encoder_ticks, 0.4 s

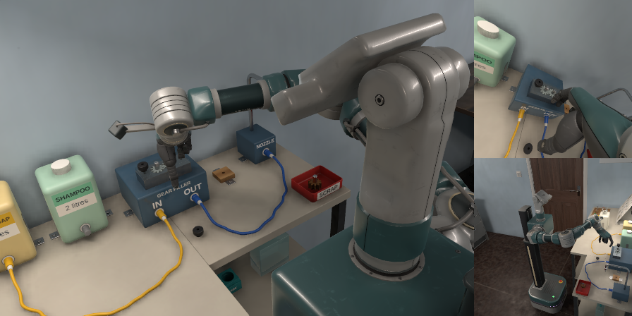R joints 107 18 -96 91 -112 90 -89, 602 29 972, 1 0 -100, 95 -31 1, 79, tips 15 0 125, 24 94 126, 6 94 125, -10 40 66, -22 39 59. Torso joints 569. Base. Camera -149 300 1491, 73 -43 -54, -55 -83 -7
3265,2248,960,3078,776,3070,1031,79,15,0,125,24,94,126,6,94,125,-10,40,66,-22,39,59,569,0,0,2048

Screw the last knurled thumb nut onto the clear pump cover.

3198,2346,921,3240,696,2949,973,79,15,0,125,24,94,126,6,94,125,-10,41,66,-21,39,59,569,0,0,2048
